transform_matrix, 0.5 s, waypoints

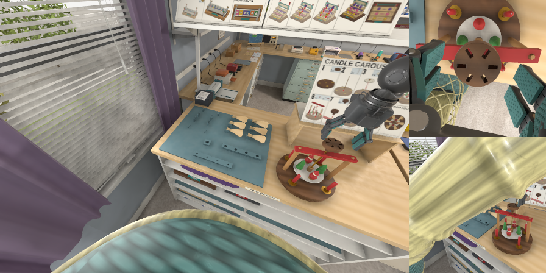R 639 -288 281, 1 2 -100, -13 -99 -2, 85. Camera 124 29 660, 64 26 -72, 38 -93 0
matrix: 0.991 -0.133 0.008 0.639 -0.133 -0.991 0.017 -0.288 0.005 -0.018 -1.000 0.281; gripper: 0.085

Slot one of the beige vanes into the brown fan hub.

matrix: 0.925 -0.369 -0.085 0.671 -0.366 -0.929 0.047 -0.234 -0.096 -0.012 -0.995 0.304
